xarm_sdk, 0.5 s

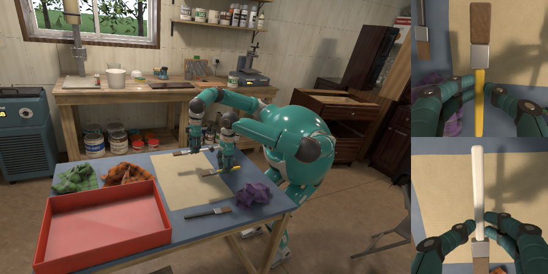R 620 -71 105, 0 0 -100, 3 100 0, 10, tips 0 -13 145, 12 14 146, -12 13 147. L 561 127 113, -1 0 -100, -4 -100 0, 10, tips 0 13 146, 12 -14 146, -12 -13 147. Base. Camera 1041 812 689, -43 -78 -46, -90 43 11
right.set_servo_cartesian([620.5, -71.0, 104.7, -179.8, 0.0, 178.4])
right.set_gripper_position(64)
right.move_thumb(0.0, -13.1, 145.4)
right.move_index(11.5, 13.8, 146.4)
right.move_middle(-11.5, 13.2, 146.9)
left.set_servo_cartesian([561.2, 127.4, 112.8, -179.8, 0.6, -2.2])
left.set_gripper_position(65)
left.move_thumb(0.0, 13.5, 145.8)
left.move_index(11.5, -13.8, 146.4)
left.move_middle(-11.5, -12.8, 146.8)
base.move(0.0, 0.0, 0.0)

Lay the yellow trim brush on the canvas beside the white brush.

right.set_servo_cartesian([620.0, -70.6, 105.0, -179.8, 0.0, 178.4])
right.set_gripper_position(0)
right.move_thumb(0.0, -4.9, 142.3)
right.move_index(11.5, 7.3, 144.2)
right.move_middle(-11.5, 5.4, 144.0)
left.set_servo_cartesian([560.5, 127.8, 113.0, -179.8, 0.6, -2.2])
left.set_gripper_position(0)
left.move_thumb(0.0, 5.4, 142.9)
left.move_index(11.5, -7.1, 143.7)
left.move_middle(-11.5, -5.3, 143.9)
base.move(16.1, -33.4, 0.1)
